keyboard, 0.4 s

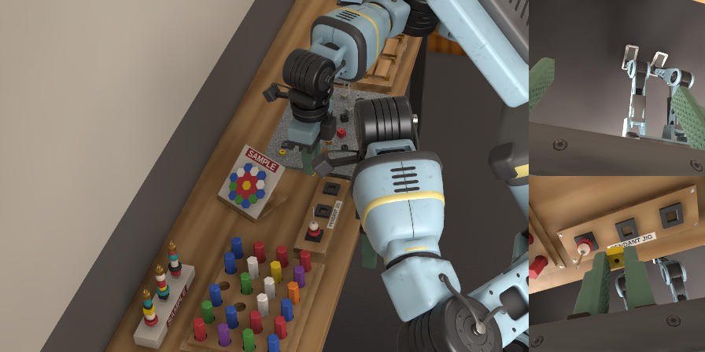R 34 1077 1258, 0 100 0, 39 0 92, 14. L 124 947 944, 0 100 0, 30 0 95, 110. Base. Camera 2040, -3 66 75, 100 5 0

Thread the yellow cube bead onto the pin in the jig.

R> f12 s53 q6 x5
